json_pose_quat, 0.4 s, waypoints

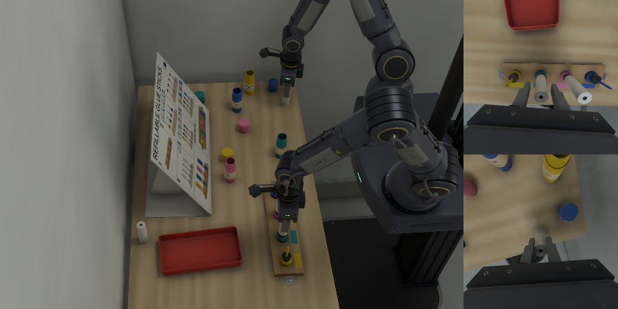R 329 -348 60, 0 0 -100, -25 -97 0, 22. L 413 192 103, 0 0 -100, -7 -100 0, 42. Base. Camera 636 1059 1430, -6 -64 -77, -100 7 1
{"right": {"position": [0.329, -0.348, 0.060], "rotation": [0.002, 0.992, -0.127, 0.000], "gripper": 0.022}, "left": {"position": [0.413, 0.192, 0.103], "rotation": [0.000, -0.999, 0.037, 0.002], "gripper": 0.042}, "base": [0.000, 0.000, 0.000]}

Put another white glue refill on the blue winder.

{"right": {"position": [0.335, -0.322, 0.126], "rotation": [0.002, 0.994, -0.111, 0.000], "gripper": 0.000}, "left": {"position": [0.432, 0.190, 0.167], "rotation": [-0.002, -0.999, 0.041, -0.014]}, "base": [0.000, 0.000, 0.001]}
